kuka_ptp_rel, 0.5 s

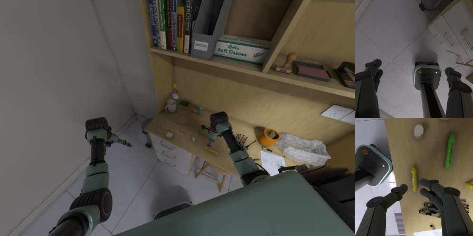R joints 6 19 96 18 -103 47, 442 -348 874, -2 -2 -100, 70 -71 0, 25, tips 0 -21 146, 12 21 147, -12 21 147. L joints 25 0 81 0 -105 90, 545 237 912, 0 0 -100, 0 -100 0, 126, tips 0 75 145, 12 -74 147, -12 -74 147. Torso joints 823. Camera 128 -23 1581, 62 -18 -76, -28 -96 0

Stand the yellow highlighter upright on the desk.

R: PTP_REL {A1 0.08, A2 0.20, A3 0.42, A4 0.24, A5 -0.48, A6 0.15}
R: GRIP(24.6)
L: PTP_REL {A1 0.18, A2 -0.02, A3 0.42, A4 -0.02, A5 -0.61, A6 0.00}
SET_torso({t1 -16.7})
